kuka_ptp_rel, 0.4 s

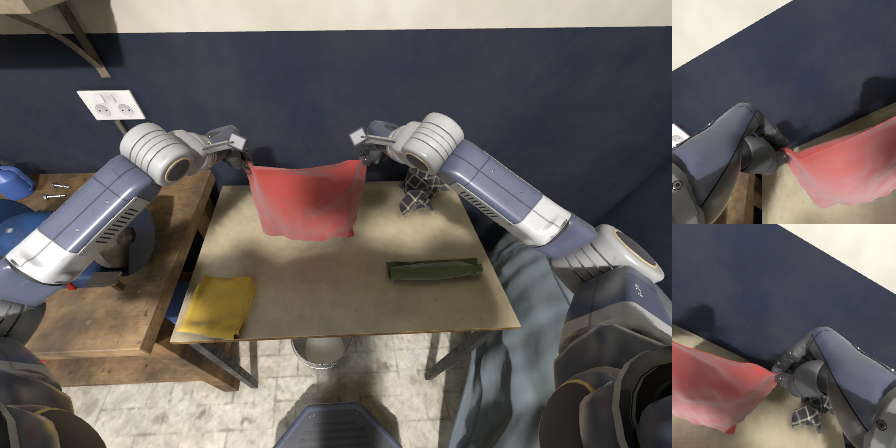R joints 38 72 -71 97 37 -65 57, 621 -101 1124, 31 24 -92, 95 0 32, 0, tips 14 44 124, 24 51 126, 4 51 126, -12 47 122, -28 49 110. L joints 49 72 -72 98 44 -59 49, 619 168 1124, 32 -24 -92, -95 -1 -33, 0, tips 8 -43 123, 18 -49 125, 4 -53 127, -13 -47 121, -28 -49 109. Torso joints 648. Base. Head -3 50. Camera 112 -4 1504, 64 -4 -77, -5 -100 0

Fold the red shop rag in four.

R: PTP_REL {A1 1.68, A2 -0.59, A3 -2.09, A4 3.85, A5 0.01, A6 -2.62, A7 1.70}
L: PTP_REL {A1 1.91, A2 -0.85, A3 -1.82, A4 3.75, A5 -0.51, A6 -2.62, A7 1.71}
